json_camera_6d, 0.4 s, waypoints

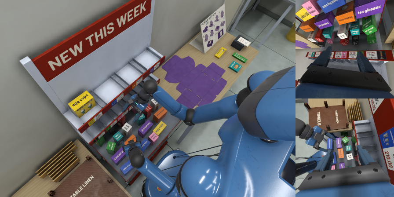R -104 94 1064, -52 69 51, -73 -66 16, 74. L -110 267 1162, -26 -21 94, -95 24 -21, 79. Base. Camera 2160, 7 -48 -87
{"right": {"position": [-0.104, 0.094, 1.064], "rotation": [-0.443, 0.289, -0.849, -0.731, -0.665, 0.155], "gripper": 0.074}, "left": {"position": [-0.110, 0.267, 1.162], "rotation": [0.187, 0.948, 0.257, -0.948, 0.243, -0.207], "gripper": 0.079}, "base": [0.000, 0.000, 0.000]}

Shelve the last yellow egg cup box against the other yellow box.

{"right": {"position": [-0.046, 0.142, 1.186], "rotation": [-0.452, 0.283, -0.846, -0.752, -0.630, 0.192], "gripper": 0.074}, "left": {"position": [-0.110, 0.267, 1.162], "rotation": [0.187, 0.948, 0.258, -0.948, 0.243, -0.207], "gripper": 0.079}, "base": [0.000, 0.000, 0.000]}
